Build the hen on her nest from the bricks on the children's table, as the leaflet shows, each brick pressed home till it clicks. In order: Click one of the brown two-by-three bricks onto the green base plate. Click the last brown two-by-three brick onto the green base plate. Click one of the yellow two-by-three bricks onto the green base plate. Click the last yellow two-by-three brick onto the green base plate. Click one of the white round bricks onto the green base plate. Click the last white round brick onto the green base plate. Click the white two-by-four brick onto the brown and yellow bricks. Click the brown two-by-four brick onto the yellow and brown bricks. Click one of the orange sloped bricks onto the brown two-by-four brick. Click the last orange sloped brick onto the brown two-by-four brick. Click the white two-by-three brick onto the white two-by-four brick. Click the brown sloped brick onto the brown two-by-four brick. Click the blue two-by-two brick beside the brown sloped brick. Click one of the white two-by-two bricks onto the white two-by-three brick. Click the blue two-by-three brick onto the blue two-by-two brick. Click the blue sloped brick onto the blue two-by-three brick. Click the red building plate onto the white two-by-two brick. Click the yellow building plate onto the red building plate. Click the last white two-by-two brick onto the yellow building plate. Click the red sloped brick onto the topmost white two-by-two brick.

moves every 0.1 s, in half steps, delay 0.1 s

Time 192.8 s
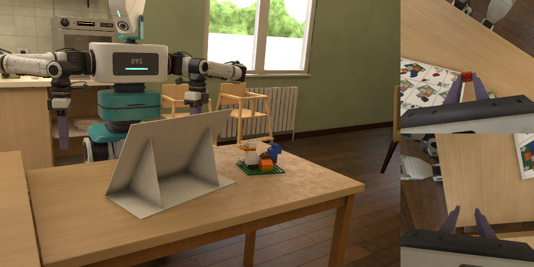C515 R382596540500600500527500404047e311525564 L504588575499600500531500595030e543531641

L615470492501462498500
L615468492501462498500
L615470492498460499500
L615476492499462497500
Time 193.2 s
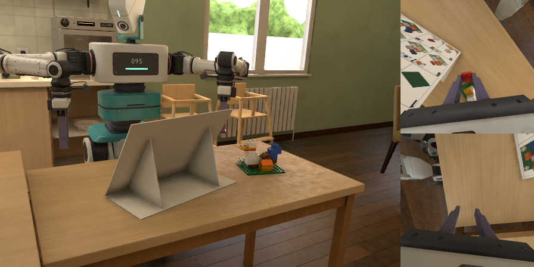C515 R382596540500600500527500404047e311525564 L530581574499600501501499600030e545528646

L609488493499464497500
L584518495499472497500
L554544496499482497500
L525546495499492497500
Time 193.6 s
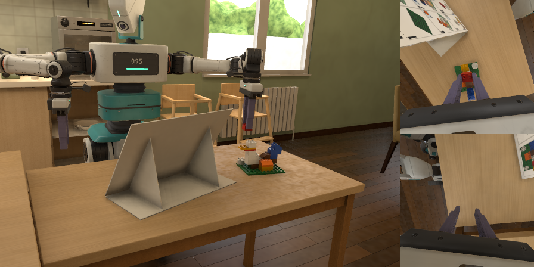C515 R382595541500600500527500404047e311525564 L551582573499600500476500597030e545528646

L507534497
L500518500
hold
hold
